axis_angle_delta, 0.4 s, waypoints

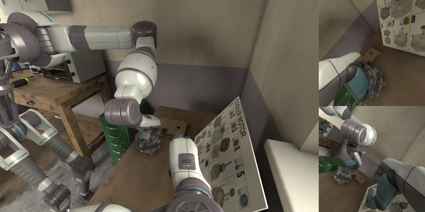R 771 -64 168, -9 56 -82, -14 81 57, 19, tips 24 31 133, 25 86 135, 8 54 93. L 613 79 78, -16 6 -98, -36 -93 0, 0, tips 24 -45 133, 27 -70 135, 9 -54 88. Base. Camera 811 -359 535, -27 82 -51, 96 28 -4

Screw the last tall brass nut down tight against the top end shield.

right position: 0.0 0.0 0.1; thumb: 0.0 -0.1 0.0; index: 0.0 0.0 0.0; middle: 0.0 0.1 0.0
left position: 0.4 0.4 0.0; rotation: -0.01 0.00 -1.00 55.2; thumb: 0.1 -0.6 -0.2; index: 0.1 0.7 -0.3; middle: 0.0 0.0 -0.5
base: 0.0 0.0 0.0
